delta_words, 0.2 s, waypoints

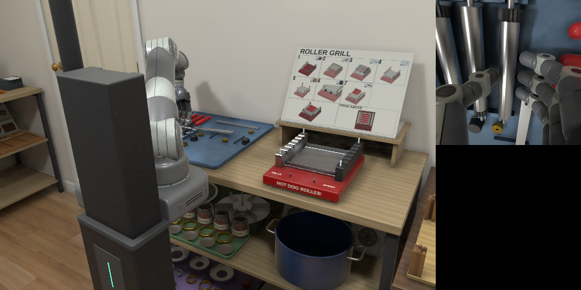R -213 585 1659, -7 99 -10, 55 12 83, 27, tips 0 -26 176, 30 24 178, 0 24 178, -30 24 178. Base. Camera 620, -2 39 92, 100 5 0

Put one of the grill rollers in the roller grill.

R right 0 close 4t500499501i500495500m500495500r500495500
